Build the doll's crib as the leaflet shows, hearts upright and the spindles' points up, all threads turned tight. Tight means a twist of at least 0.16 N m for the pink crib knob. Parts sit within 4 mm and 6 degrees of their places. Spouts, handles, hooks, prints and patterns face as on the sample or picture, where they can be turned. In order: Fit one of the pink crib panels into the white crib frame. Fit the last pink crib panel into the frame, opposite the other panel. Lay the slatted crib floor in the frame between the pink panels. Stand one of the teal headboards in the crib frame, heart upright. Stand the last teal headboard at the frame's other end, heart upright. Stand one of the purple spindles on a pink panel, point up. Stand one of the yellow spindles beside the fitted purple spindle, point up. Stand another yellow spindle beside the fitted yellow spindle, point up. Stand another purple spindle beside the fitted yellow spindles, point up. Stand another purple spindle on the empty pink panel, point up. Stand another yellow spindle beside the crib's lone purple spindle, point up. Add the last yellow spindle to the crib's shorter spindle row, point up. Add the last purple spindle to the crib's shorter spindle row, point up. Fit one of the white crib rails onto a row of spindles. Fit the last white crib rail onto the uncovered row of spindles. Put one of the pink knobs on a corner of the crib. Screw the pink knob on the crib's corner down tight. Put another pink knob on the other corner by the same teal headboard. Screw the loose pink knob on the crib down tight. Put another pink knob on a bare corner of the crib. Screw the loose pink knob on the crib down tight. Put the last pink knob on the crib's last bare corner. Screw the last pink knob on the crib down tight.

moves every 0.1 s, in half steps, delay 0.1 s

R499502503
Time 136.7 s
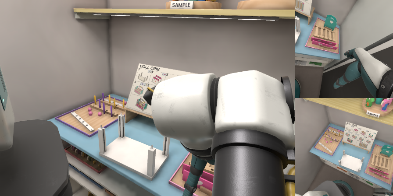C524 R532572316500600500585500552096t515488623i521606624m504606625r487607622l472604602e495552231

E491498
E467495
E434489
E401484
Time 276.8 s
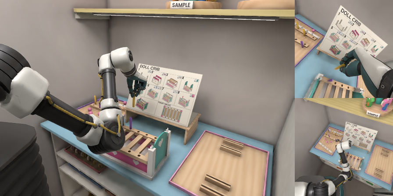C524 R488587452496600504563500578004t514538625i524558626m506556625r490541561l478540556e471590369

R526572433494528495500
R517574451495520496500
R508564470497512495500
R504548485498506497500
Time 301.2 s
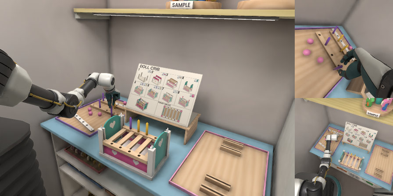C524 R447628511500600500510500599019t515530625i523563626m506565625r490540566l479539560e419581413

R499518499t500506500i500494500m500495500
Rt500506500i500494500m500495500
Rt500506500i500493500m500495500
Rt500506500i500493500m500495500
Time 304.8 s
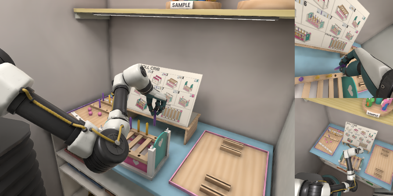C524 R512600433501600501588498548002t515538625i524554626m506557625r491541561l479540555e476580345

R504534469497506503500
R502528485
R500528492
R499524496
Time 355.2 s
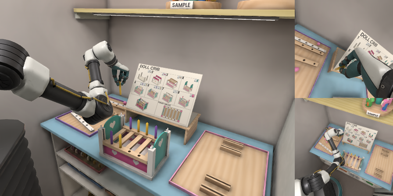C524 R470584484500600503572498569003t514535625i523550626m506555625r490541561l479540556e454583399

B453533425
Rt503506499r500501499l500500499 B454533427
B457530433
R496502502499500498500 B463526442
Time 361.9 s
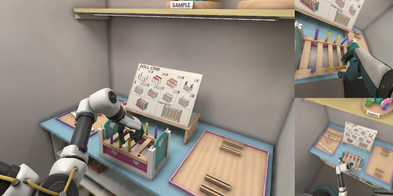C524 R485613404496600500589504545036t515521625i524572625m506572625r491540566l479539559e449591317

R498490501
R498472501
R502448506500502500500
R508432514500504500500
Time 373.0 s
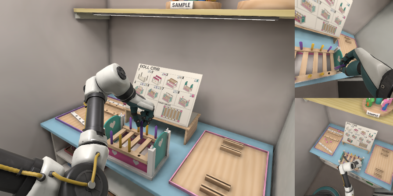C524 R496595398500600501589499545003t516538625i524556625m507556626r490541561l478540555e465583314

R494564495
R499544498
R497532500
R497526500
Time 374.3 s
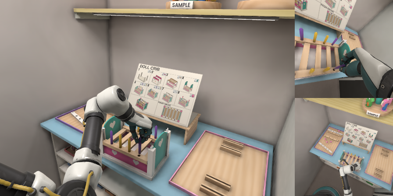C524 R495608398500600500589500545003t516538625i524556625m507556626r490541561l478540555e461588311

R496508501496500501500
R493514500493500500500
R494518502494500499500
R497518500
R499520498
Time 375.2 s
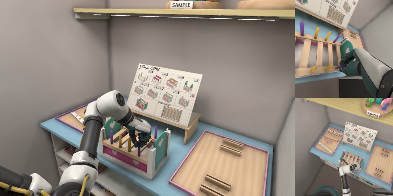C524 R495613397500600497589501545003t516538625i524556625m507556626r490541561l478540555e457592312

hold
Rt499505499i500498500m500497499
Rt500502500i500499500m500499500
Rt500499500i500501500m500501500
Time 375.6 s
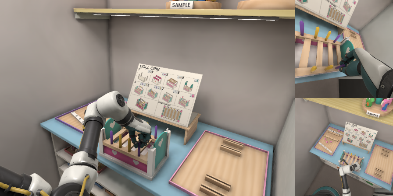C524 R495613397500600497589501545004t516538626i524556626m507557626r490541561l478540555e457592312

Rt500497500i500504500m500503500
Rt500495499i500506499m500505499
Rt500482498i500517499m500517499r500500502l500500502
Rt499485499i499514500m500514499r500499503l501499503
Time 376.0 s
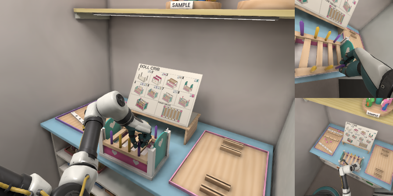C524 R495613397500600497589501545016t516532625i524563625m507563625r490541561l478540555e457592312

Ri499509501
Rt499497500m500502500r500500502l501499502
Rr500500502l500500502
hold
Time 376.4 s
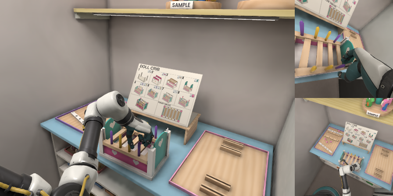C524 R495613397500600497589501545036t515521624i523572626m507573625r490540565l479539559e457592312

Rr500500502
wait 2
R498498501
R498486501
R497472500
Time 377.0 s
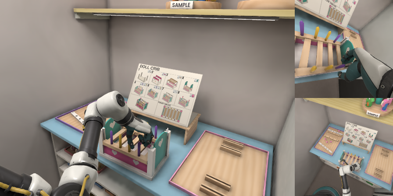C524 R495613398500600497589501545036t515521624i523572626m507572625r490540566l479539560e458591313

R497456500
R497448500
R500452500
R499464498
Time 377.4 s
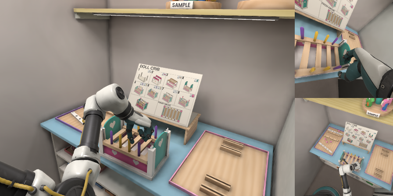C524 R495604397500600497589501545036t515521624i523572626m507572625r490540566l479539560e461588314

R499480498
hold
hold
hold
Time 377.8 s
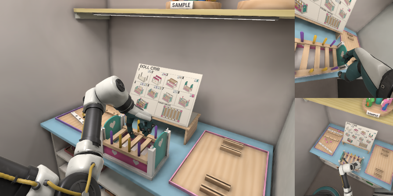C524 R495601397500600497589501545036t515521624i523572626m507572625r490540566l479539560e462587315

hold
R503482508t500512500i500486499m500488500
R507462517500502500500
R521446537501504502500t500512500i500493500m500488500
R531450551501504502500t500504500i500496500
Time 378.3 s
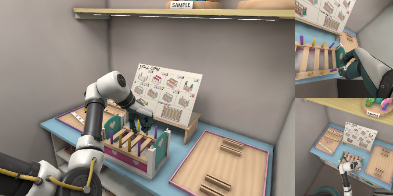C524 R497595401499600497590502544014t515532625i524560625m507561625r490540566l479539560e462585321

R537464552503504500500t500501500i500499500m500499500
R531480540503502500500t501510497i499492498m499495498r500500498l500500499
R519494521t501505498i500497499m499497499r500500499
Rt501511496i499495498m499494497r500500497l500500498
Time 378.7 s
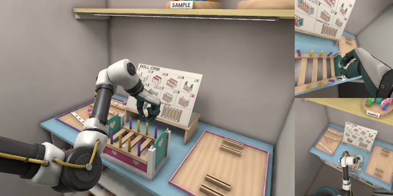C524 R503589409498600498590502542002t516539623i523555624m506556624r490540565l478539559e459582333

Rt499496501i501503501m500502501r500500501l501500501
Rt499495502
hold
B502499503
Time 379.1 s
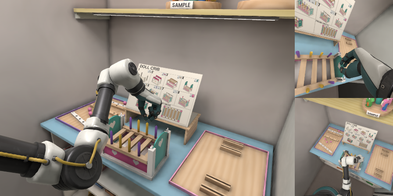C524 R503590409498600499590502543007t515536624i524558625m506558625r490540566l479539560e459583333

B506496511
R498500501 B513491523
B520486536
B526481547
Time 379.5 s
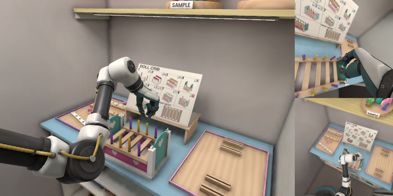C524 R500589421499600499588502548008t515535624i524558625m506558625r490540566l479539560e461582344

B532478557
B536476564
B540474571
B543472576
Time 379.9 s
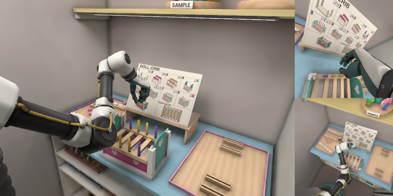C524 R487589460499600499577502563008t515535624i524558625m506558625r490540566l479539560e463582376

R498502501 B545471579
B545471580
B545471580
B543473575
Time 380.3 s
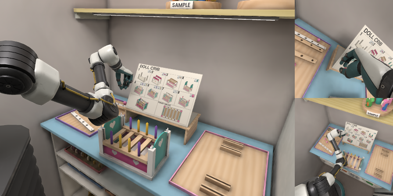C524 R461590504499600498561502580008t515535624i524558625m506558625r490540566l479539560e456583417

B539475569
B535477562
B530480553
B524483544
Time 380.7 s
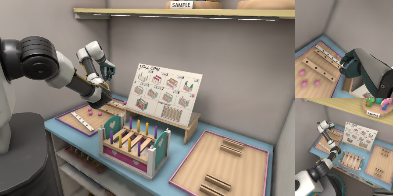C524 R433590534500600498545502589008t515535624i524558625m506558625r490540566l479539560e444583447

B517487532
B510492520
hold
hold
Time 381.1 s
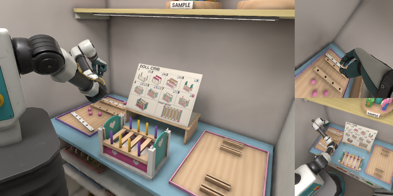C524 R421590543500600498539502592008t515535624i524558625m506558625r490540566l479539560e439583457

hold
hold
hold
hold
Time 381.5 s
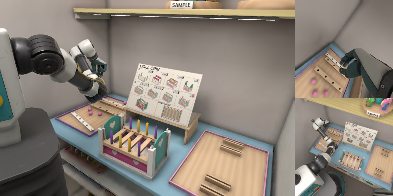C524 R422589543500600498539502592008t515535624i524558625m506558625r490540566l479539560e439583457

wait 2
R498506498
R498520498e502518500
R498538498e504536502
R500556498e508550503
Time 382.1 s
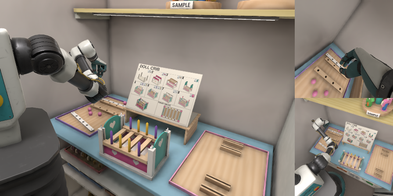C524 R422592543500600498539502592008t515535624i524558625m506558625r490540566l479539560e440586457

R500558500e508552501
R498554498500500500500e508550503
R498548498e507548505
R498548498e509548505
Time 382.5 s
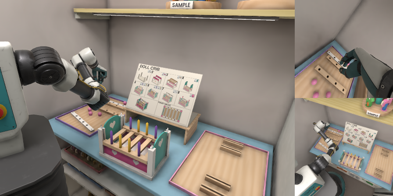C524 R422603543500600498539502592008t515535624i524558625m506558625r490540566l479539560e441596457

R500546498e511546505
R500542498e513542506
R500530498e513538510
R498512498e509522509
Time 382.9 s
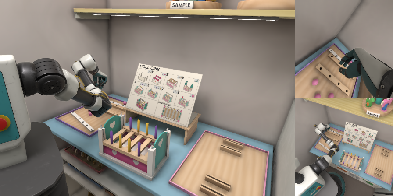C524 R422612543500600498539502592008t515535624i524558625m506558625r490540566l479539560e443605458

hold
hold
hold
hold
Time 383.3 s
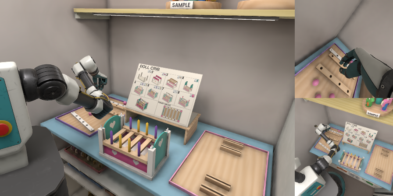C524 R422612543500600498539502592008t515535624i524558625m506558625r490540566l479539560e444605459

hold
R512508514502500500500
R526514531502502500500
R547528548502506500500
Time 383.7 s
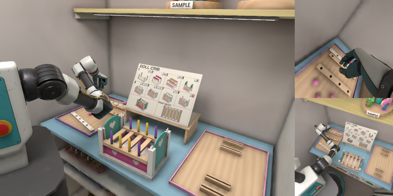C524 R423613545500600499539501592008t515535624i524558625m506558625r490540566l479539560e445605459

R558536555502510500500
R566544558502516500500
R566544556502518500500
R557544549502518498500
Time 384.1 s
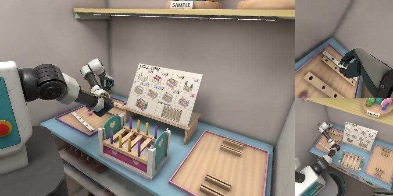C524 R435620556499600499546501589008t515535624i524558625m506558625r490540566l479539560e444602462

R544542539502516498500
R529538528502512498500
R518534518502508498500
R509522507
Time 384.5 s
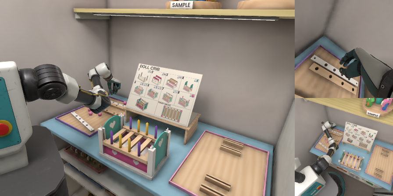C524 R443628563499600499554501584008t515535624i524558625m506558625r490540566l479539560e439601465

hold
hold
hold
hold
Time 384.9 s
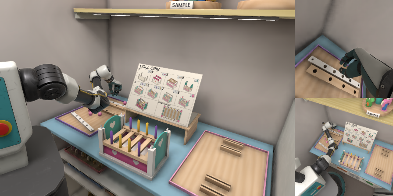C524 R444630564500600500555500584008t515535624i524558625m506558625r490540566l479539560e439601465

R498522498
R498544500
R498558498
R498554500
R498544498
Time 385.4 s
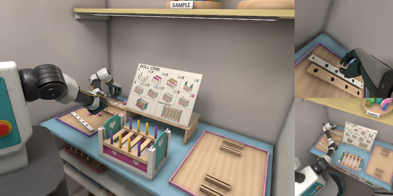C524 R443638564500600500555500584008t515535624i524558625m506558625r490540566l479539560e437603463

R500530498
R504516502
R507508509
R509502513
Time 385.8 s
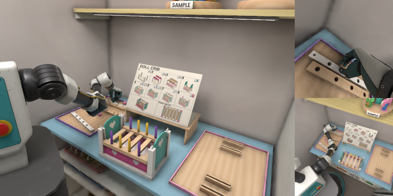C524 R444643565500600500555500584008t515535624i524558625m506558625r490540566l479539560e435604464

R508502515
R510500515
R509500513
R507500507
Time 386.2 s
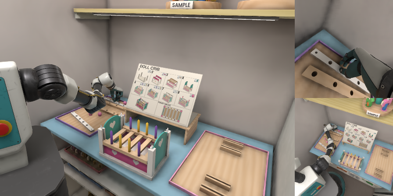C524 R446643568500600500555500584008t515535624i524558625m506558625r490540566l479539560e433601467

hold
hold
Rt501500500
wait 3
R500500498
hold
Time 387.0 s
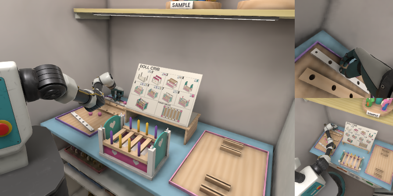C524 R447643569500600500555500584008t515535624i524558625m506558625r490540566l479539560e433600467

hold
R500484498t500487500i500511500m500511500
R502470496t500485500
R507462493t499488500
R512468485t499497500
R519480478t500501500
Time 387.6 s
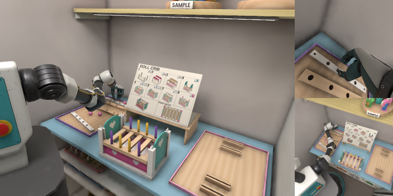C524 R447638568500600500555500584032t515522624i524569625m506569625r490540566l479539560e436600467

R523492475
R516502480t500501500
R507500491
hold
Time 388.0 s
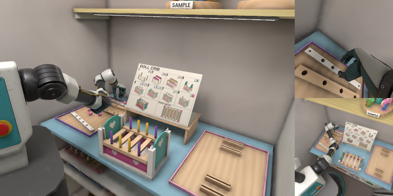C524 R451637565500600500555500584031t515524624i524569625m506569625r490540566l479539560e442601464

hold
hold
R495506493500506500500
R491514489500510500500
R488526486500512500500
